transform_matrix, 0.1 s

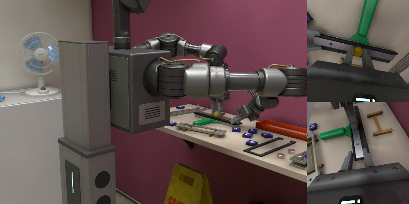R 570 -138 31, 2 77 -64, 100 -2 0, 30. L 576 -21 41, 0 0 -100, 0 100 0, 26. Base. Camera -714 -1080 468, 63 74 -22, 76 -65 0
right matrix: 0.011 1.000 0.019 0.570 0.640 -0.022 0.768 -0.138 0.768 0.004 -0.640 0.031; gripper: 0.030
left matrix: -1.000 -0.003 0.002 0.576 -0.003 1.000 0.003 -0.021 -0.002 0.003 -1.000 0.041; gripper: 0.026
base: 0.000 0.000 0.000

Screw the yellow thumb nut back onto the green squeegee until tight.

right matrix: 0.014 1.000 0.017 0.570 0.642 -0.022 0.767 -0.138 0.767 0.001 -0.642 0.030
left matrix: -0.926 0.377 0.003 0.576 0.377 0.926 0.002 -0.021 -0.002 0.003 -1.000 0.040; gripper: 0.000
